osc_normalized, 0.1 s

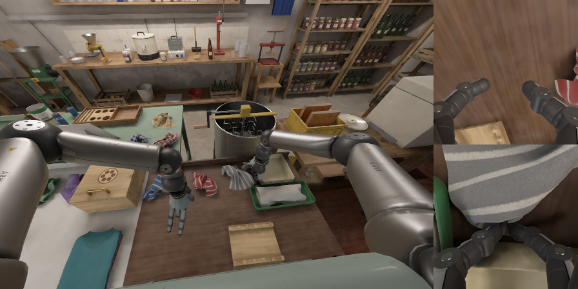R 565 -282 23, 2 0 -100, 98 20 2, 5, tips 0 -13 144, 23 97 134, 0 10 146, -23 99 132. L 386 102 132, 0 0 -100, 94 -35 0, 36, tips 0 28 145, 23 -102 130, 0 -26 146, -23 -102 130. Base. Camera 136 -10 777, 68 -7 -73, -11 -99 0

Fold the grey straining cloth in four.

[0.001, 0.001, 0.022, 0.000, 0.000, 0.000, 0.80, 0.000, -0.007, 0.000, 0.000, 0.000, 0.000, 0.000, 0.011, 0.002, 0.000, 0.000, 0.000, 0.000, 0.000, 0.000, 0.000, 0.000, 0.000, 0.43, 0.000, 0.000, 0.000, 0.000, 0.000, 0.000, 0.000, 0.000, 0.000, 0.000, 0.000, 0.000, 0.000, 0.000, 0.000]
